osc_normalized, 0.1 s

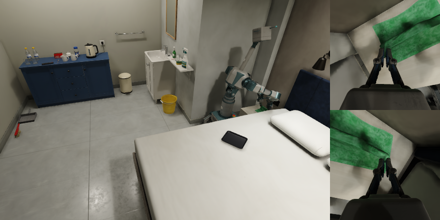R 625 -130 426, 36 1 -93, 52 -84 19, 4. L 610 41 429, 34 0 -94, -39 -91 -14, 4. Base. Camera -1383 -1871 1956, 22 80 -57, 97 -26 0

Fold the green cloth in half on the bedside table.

[0.046, 0.010, -0.053, -0.003, -0.019, -0.003, 0.87, 0.056, 0.010, -0.057, 0.006, -0.010, 0.006, 0.88, 0.000, 0.000, 0.000]
